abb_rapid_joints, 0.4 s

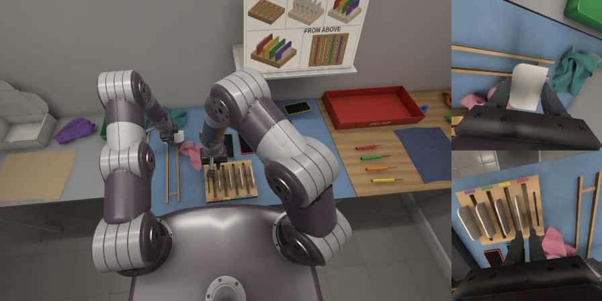R joints -36 36 26 100 0 16 32, 358 25 932, 1 1 -100, -7 100 1, 15. L joints 4 76 -22 105 5 8 -93, 543 224 882, 23 1 -97, 97 10 23, 59. Torso joints 812. Base. Head -3 60. Camera 8 -2 1671, 50 -3 -87, -5 -100 0
T_ROB_R: MoveAbsJ [-35.6,36.3,26.5,100.5,0.0,15.9,31.6], vmax, fine, tool0;
T_ROB_R: g_MoveTo 14.8;
T_ROB_L: MoveAbsJ [4.5,75.7,-22.1,105.2,4.9,8.0,-93.5], vmax, fine, tool0;
T_ROB_L: g_MoveTo 58.8;
Set_torso [812.2];
Set_base [0.0,0.0,0.0];
Set_head [-2.9,60.2];

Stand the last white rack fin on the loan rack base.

T_ROB_R: MoveAbsJ [-36.6,32.5,24.7,102.0,0.2,20.0,32.4], vmax, fine, tool0;
T_ROB_L: MoveAbsJ [3.3,74.1,-27.7,116.8,53.1,0.6,-140.7], vmax, fine, tool0;
T_ROB_L: g_MoveTo 47.6;
Set_torso [795.3];
Set_base [-0.1,0.0,0.0];
Set_head [-3.0,60.1];
